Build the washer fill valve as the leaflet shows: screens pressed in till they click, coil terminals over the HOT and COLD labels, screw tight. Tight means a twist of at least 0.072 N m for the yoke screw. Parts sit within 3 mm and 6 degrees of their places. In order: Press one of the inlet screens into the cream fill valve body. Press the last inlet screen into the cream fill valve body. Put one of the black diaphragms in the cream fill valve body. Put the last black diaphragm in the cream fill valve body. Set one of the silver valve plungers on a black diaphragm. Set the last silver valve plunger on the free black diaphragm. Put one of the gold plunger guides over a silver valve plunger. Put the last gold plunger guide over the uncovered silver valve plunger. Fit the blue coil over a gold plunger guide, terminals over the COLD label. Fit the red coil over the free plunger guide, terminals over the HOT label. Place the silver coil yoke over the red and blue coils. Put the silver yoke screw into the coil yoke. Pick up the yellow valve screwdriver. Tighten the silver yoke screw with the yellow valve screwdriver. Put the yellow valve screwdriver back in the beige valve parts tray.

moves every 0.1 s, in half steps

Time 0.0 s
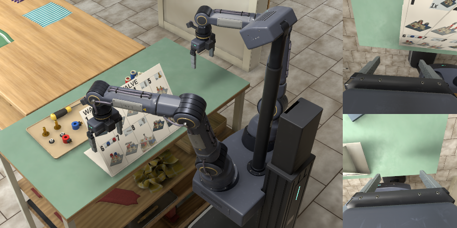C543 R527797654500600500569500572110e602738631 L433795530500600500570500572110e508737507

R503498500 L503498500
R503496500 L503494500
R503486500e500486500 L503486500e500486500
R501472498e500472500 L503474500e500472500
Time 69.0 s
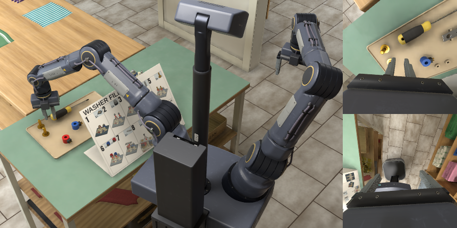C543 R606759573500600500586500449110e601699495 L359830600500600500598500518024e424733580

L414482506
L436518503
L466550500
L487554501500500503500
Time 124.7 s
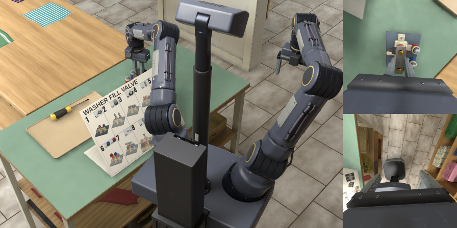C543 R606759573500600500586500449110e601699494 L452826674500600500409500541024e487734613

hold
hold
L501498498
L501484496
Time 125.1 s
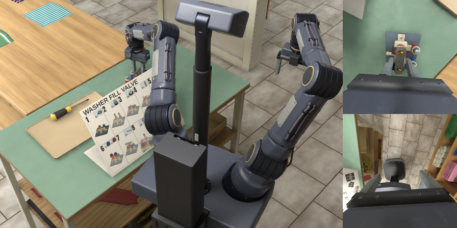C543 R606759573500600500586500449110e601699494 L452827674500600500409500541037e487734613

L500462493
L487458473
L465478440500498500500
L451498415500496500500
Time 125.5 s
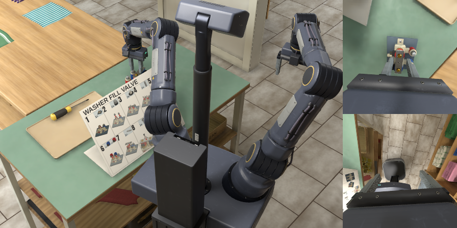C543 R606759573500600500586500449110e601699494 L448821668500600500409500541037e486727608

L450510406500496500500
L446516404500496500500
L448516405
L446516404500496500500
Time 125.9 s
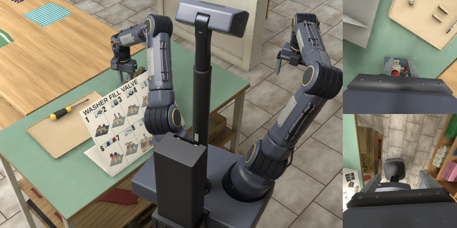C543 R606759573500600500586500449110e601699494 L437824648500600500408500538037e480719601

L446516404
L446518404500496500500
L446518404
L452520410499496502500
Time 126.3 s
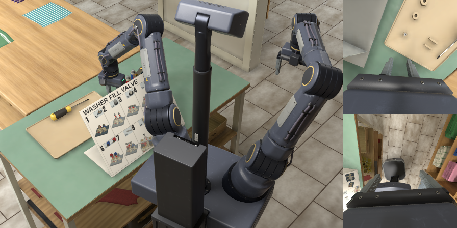C543 R606759573500600500586500449110e601699494 L425828627500600501407500536037e472715595

L456524418
L468528439
L484528468
L494522488
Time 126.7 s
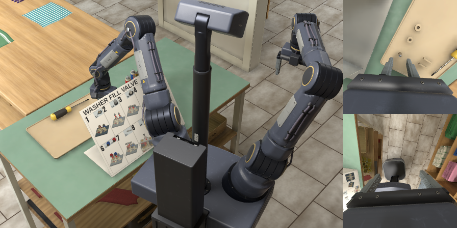C543 R606759573500600500586500449110e601699494 L418834615500600500406500535037e465716595

L498510496500498500500
hold
hold
hold
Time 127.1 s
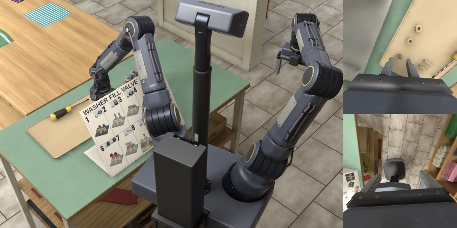C543 R606759573500600500586500449110e601699494 L418836615500600500406500534037e464717596

L501514498500500500484
L501528498
L501528498
L501520498
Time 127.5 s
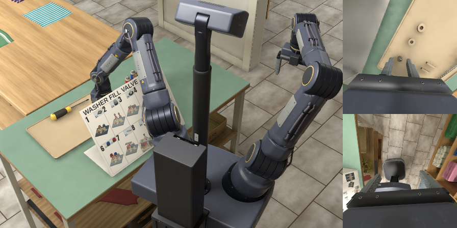C543 R606759573500600500586500449110e601699494 L418841615500600500406500534031e463720598

L500510497
hold
hold
L501498498
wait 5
L500498497500500500480
hold
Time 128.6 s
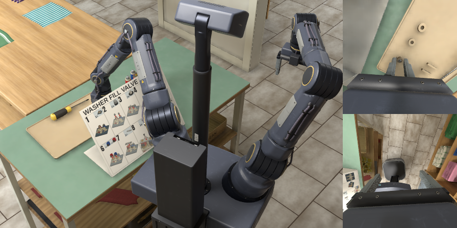C543 R606759573500600500586500449110e601699494 L418842615500600500406500534020e462721599

hold
hold
hold
hold
L501486498
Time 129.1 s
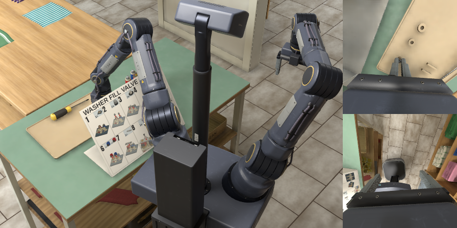C543 R606759573500600500586500449110e601699494 L418842615500600500406500534008e462721599

L501466498
L511450513501496498500
L525448541500490500500
L537454564500484500500
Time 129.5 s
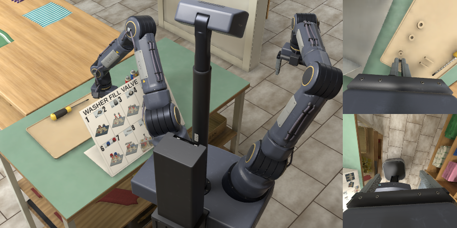C543 R606759573500600500586500449110e601699494 L419834617500600500405500532008e467716596

L547464579500480500500
L547472581500478500500
L549472585500478500500
L549474583500478500500
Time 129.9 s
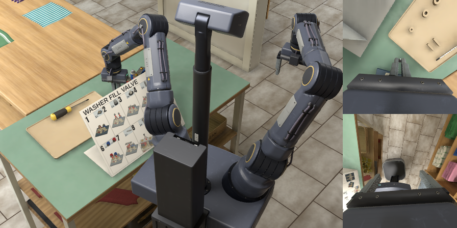C543 R606759573500600500586500449110e601699494 L430826637500600499401500515008e478718600

L550474584503478500500
L550474584503478500500
L549474583500480500500
L551472587500478500500
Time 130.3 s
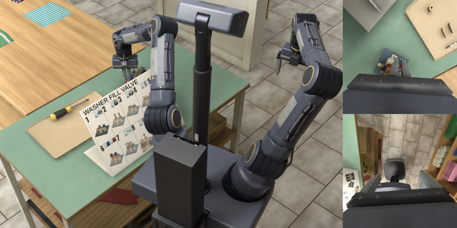C543 R606759573500600500586500449110e601699494 L441821655500600500400500499008e487723605

L551472587500478500500
L544482575500480500500
L535502558501484498500
L523516537503490500500
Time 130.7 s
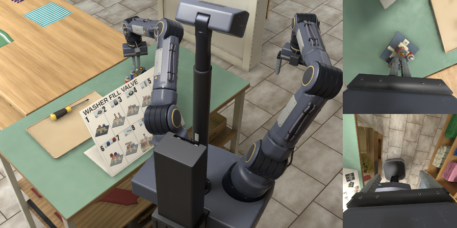C543 R606759573500600500586500449110e601699494 L451818672500600499401500484008e491731611

L508522516
L502516501
L500506497
hold
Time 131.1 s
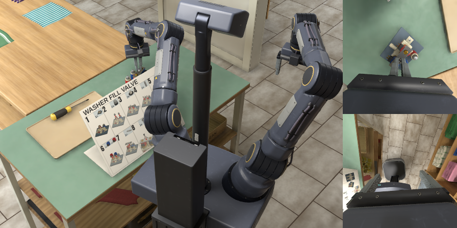C543 R606759573500600500586500449110e601699494 L452822674500600500402500482008e491734612

hold
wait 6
L500500497
L500502497
L500504497
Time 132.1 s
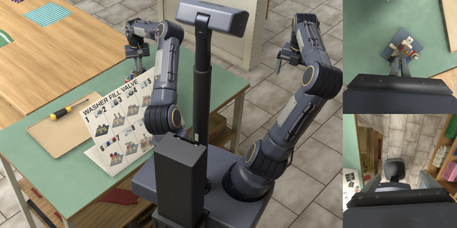C543 R606759573500600500586500449110e601699494 L452822674500600500402500483008e491734613

L500504497
L500502497
L500502497
L500502497
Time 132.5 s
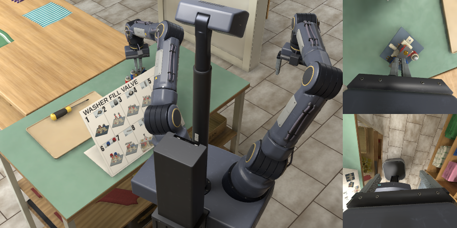C543 R606759573500600500586500449110e601699494 L452823674500600500402500483008e491735613

L500504497
L500504497
L500504497
L500504497500500500500
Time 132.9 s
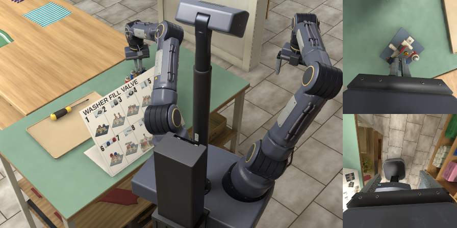C543 R606759573500600500586500449110e601699494 L452824674500600500402500483008e491735613

hold
hold
L500500497500530500500
L500500497500562500500
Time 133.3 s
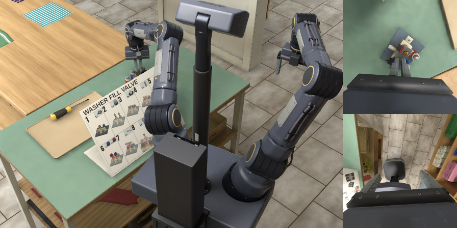C543 R606759573500600500586500449110e601699494 L452824674500600500400500497008e491735613

L500500497500590500500
L500500497500610500500e481492496
L500500497500618500500
L500500497500620500500
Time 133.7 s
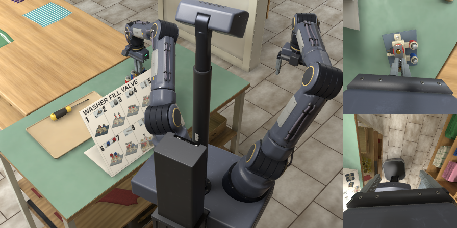C543 R606759573500600500586500449110e601699494 L452824674500600500429500570007e486733612

L500500497500620500500
L500500497500618500500
L500500497500618500500
L500500497500618500500
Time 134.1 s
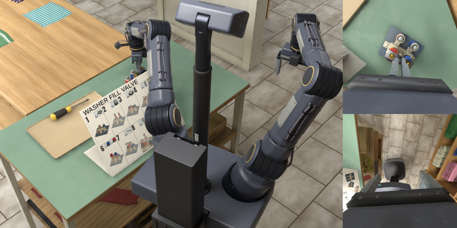C543 R606759573500600500586500449110e601699494 L452824674500600500509500600007e480730610

L500500497500620500500
L500500497500620500500
L500500497500620500500
L500500497500618500500
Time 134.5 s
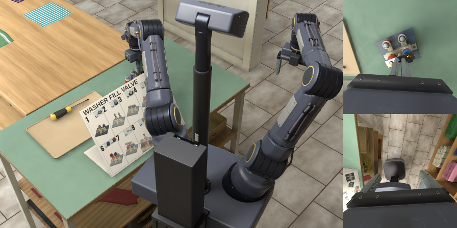C543 R606759573500600500586500449110e601699494 L452824674500600500584500555008e474729608

L500500497500618500500
L500500497500618500500
L500500497500618500500
L500500497500616500500
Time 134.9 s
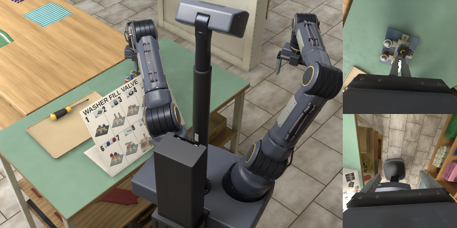C543 R606759573500600500586500449110e601699494 L452825674500600500595500470007e468728607

L500500497500620500500
L500500497500614500500e484504498
L500500497500600500500
L500500497500576500500
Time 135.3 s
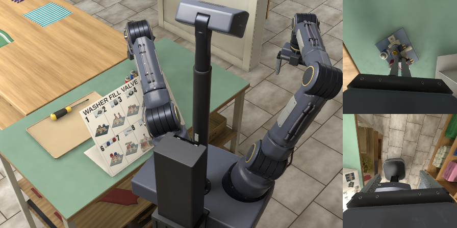C543 R606759573500600500586500449110e601699494 L452825674500600500545500411008e463729606

L500500497500542500500
L500500497502514501500
hold
hold
L500500497500500500539
